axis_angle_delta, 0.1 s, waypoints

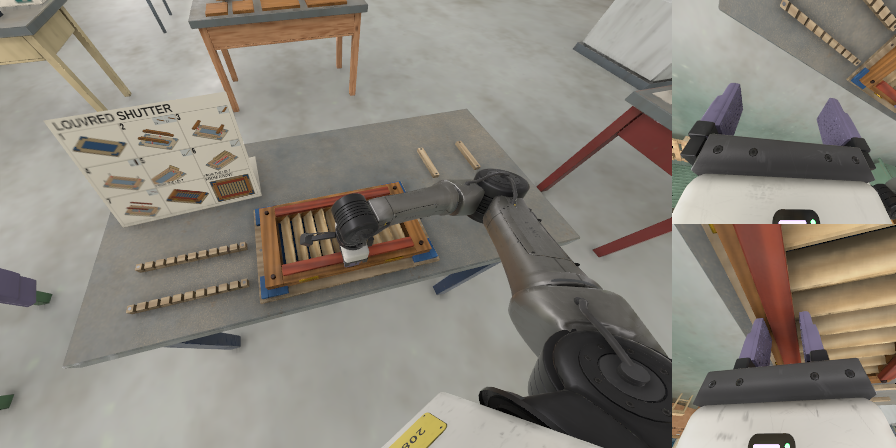R 383 -186 53, 0 0 -100, 94 -34 0, 37. L 501 323 290, 0 0 -100, 0 -100 0, 94. Base. Head -33 60. Camera 216 -36 589, 42 -27 -87, -55 -84 0

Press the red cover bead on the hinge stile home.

right position: 0.1 0.2 0.6; rotation: -0.25 -0.51 -0.83 0.2; gripper: 0.8
left position: 0.0 0.0 0.0
base: 0.0 0.0 0.0
head: 0.3 0.0
